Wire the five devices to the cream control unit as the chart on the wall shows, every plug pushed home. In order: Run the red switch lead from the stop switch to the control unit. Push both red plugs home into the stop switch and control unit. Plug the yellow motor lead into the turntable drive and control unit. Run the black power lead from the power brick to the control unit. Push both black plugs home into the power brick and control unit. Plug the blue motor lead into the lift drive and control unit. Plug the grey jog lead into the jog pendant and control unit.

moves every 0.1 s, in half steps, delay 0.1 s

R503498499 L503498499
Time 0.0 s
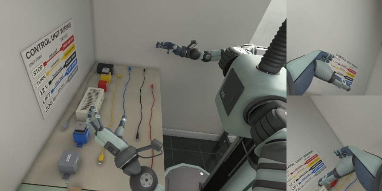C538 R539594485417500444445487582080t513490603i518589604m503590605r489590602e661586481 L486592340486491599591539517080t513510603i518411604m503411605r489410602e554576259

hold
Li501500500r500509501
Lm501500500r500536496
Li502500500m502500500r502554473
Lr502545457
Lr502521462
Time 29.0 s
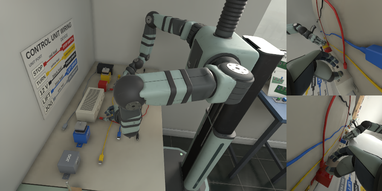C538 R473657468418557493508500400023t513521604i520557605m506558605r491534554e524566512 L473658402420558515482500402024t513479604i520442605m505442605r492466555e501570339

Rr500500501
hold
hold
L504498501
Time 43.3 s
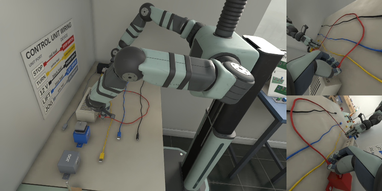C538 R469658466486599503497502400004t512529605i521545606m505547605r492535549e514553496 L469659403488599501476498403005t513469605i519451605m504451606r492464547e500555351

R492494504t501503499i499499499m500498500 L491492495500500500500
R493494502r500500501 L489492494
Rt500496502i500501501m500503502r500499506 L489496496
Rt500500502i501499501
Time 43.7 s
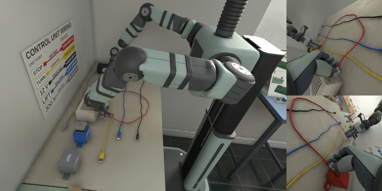C538 R467657467486599503497502400000t513535603i519543604m505543604r492535549e514553496 L469658403489599501475498403005t514469605i519451605m504451607r492464547e500555351

Rt500501501m500503501
Rt500503500i500499500m501500500
Rt501507497i498495498m500495498 L501500498500500500500
Rt501509497m499494498r500500498
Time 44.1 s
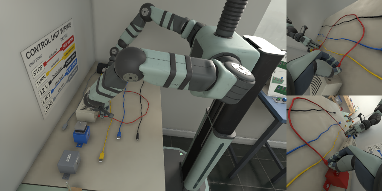C538 R467657467486599503497502400000t512535605i520543606m505546605r492534555e514554495 L468658403490599501475498403005t515468605i519450605m504451607r492464547e500556351

Rt501509497i498494498m499494498
Rt502509496r500500497
Rt502510496i499494498m500495498
Rt501505498i499497498m500497499r500500498
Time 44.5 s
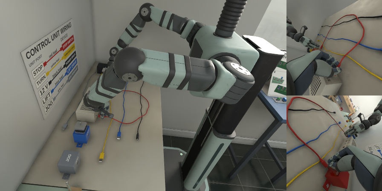C538 R467657467486599503497502400000t512537604i519542605m505543605r492534553e514553495 L468659403490600501475498403005t514468605i519450605m504451607r492464547e500556351

Rt501502499i500498499m500499499r500500498
Rr500501498 Lt500482493i499509497m500511495
Rt501504499 L501498498t499491496i500504498m500504496r500500503
Rt501504499i500501500m500499500 L504496499501500504500t499504499i500496500m501496498r500501506
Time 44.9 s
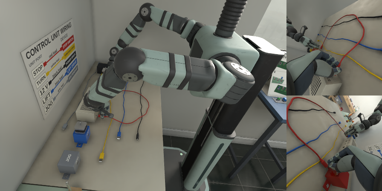C538 R467657467486599503497502400000t512535604i519539605m505542604r492534551e514553495 L468659403490599501475498403005t514468605i519450605m504451607r492464547e500556351

L507496498503498516500t498510500i500492500m501492499
Rr500500501 L513500498507498530500t498511500i500492500m501491500r500501505
L518502497512498546500r500501504
L522502497515496557500t500503500i500498500m500498500
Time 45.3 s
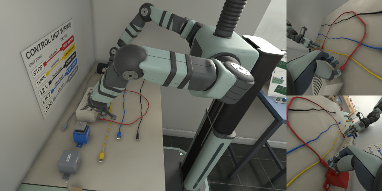C538 R466657467486599503497502400000t512534604i519539605m505542605r492535550e514553495 L469659403479598503476498403020t513476604i520444605m505444605r492466553e500553350

L522500497516496562500
L518502495515496564500i500501500m500501500
Ri501501500 L514504496515496564500
Re498506499 L510506495513496557500e502588469
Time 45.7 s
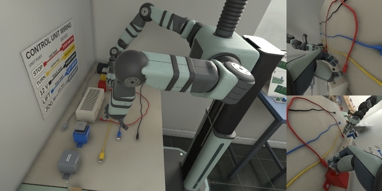C538 R467657467486599503497502400000t512534604i519540605m505542605r492535551e514553495 L472658403439578513479499402025t513479604i520442605m505442605r492466555e500557344

L506504494507496536500
L501500496503498518500
hold
hold
